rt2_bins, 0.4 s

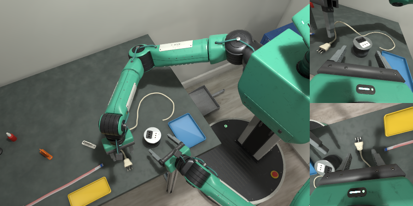R 648 -253 72, 4 17 -98, 97 -24 0, 64. L 499 -194 66, 6 -93 -37, -100 -6 0, 92. Camera 755 108 1067, -31 -41 -86, -79 61 -1

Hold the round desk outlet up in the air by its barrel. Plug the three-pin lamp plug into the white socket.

0 124 130 114 128 128 128 107 127 113 118 128 128 128 41
